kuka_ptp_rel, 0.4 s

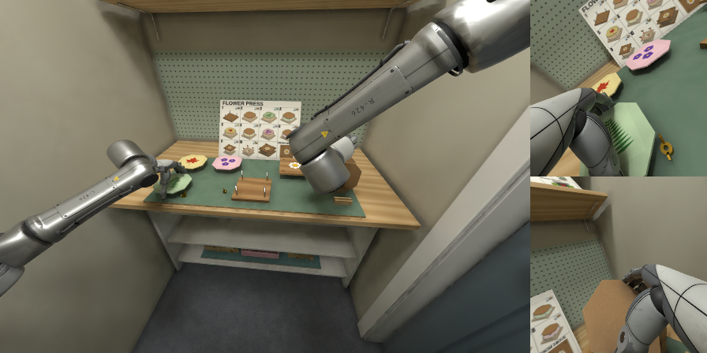R joints 135 42 -129 119 -133 84 14, 670 -178 216, 88 14 -45, 31 -90 32, 104, tips 8 -20 127, 25 124 127, 7 123 128, -11 123 126. L joints 41 62 -32 107 49 -70 39, 711 367 27, 10 -1 -100, -99 9 -10, 104, tips 7 22 128, 24 -125 128, 6 -124 128, -11 -126 123. Torso joints 517. Base. Head 1 34. Camera 141 1 455, 83 1 -56, 1 -100 0

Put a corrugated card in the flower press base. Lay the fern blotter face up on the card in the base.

R: PTP_REL {A1 2.11, A2 2.32, A3 2.69, A4 -2.63, A5 3.73, A6 -10.53, A7 -20.53}
L: PTP_REL {A1 0.08, A2 0.00, A3 -0.01, A4 0.00, A5 0.04, A6 -0.08, A7 0.00}
